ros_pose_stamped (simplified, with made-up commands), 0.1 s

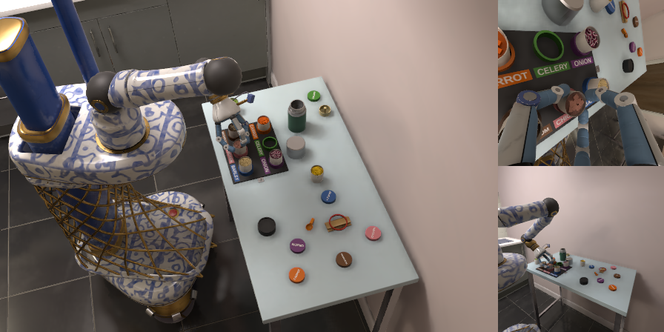R 392 86 795, 47 -52 -71, -41 -84 35, 35, tips 0 -28 147, 13 8 142, -26 20 147. Camera 634 -973 2139, -12 58 -80, 99 13 -6
pose: {position: {x: 0.3917, y: 0.0855, z: 0.7952}, orientation: {x: 0.914, y: -0.146, z: 0.294, w: 0.239}}
gripper: {position: 0.0345}
thumb: {thumb_x: 0.0000, thumb_y: -0.0279, thumb_z: 0.1467}
index: {index_x: 0.0129, index_y: 0.0079, index_z: 0.1421}
middle: {middle_x: -0.0260, middle_y: 0.0198, middle_z: 0.1472}

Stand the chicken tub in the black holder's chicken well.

pose: {position: {x: 0.3915, y: 0.0871, z: 0.8169}, orientation: {x: 0.914, y: -0.143, z: 0.295, w: 0.238}}
gripper: {position: 0.0551}
thumb: {thumb_x: 0.0000, thumb_y: -0.0384, thumb_z: 0.1467}
index: {index_x: 0.0289, index_y: 0.0169, index_z: 0.1456}
middle: {middle_x: -0.0361, middle_y: 0.0224, middle_z: 0.1472}
